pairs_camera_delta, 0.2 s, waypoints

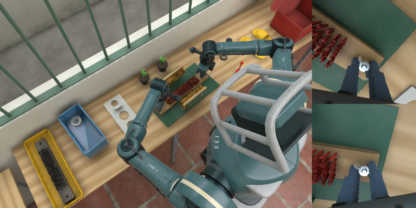R 244 -156 1317, 3 43 90, 46 -81 37, 16. L 23 16 1244, 5 43 90, -46 81 -36, 16. Base. Camera 1166, -4 -43 -90

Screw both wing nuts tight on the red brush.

R: grip=-16 | L: position x=+0 y=+0 z=-1 rotation rx=+0.2 ry=+0.5 rz=+1.2 grip=-16 | base forward=+0 left=+0 turn_left=+0.0
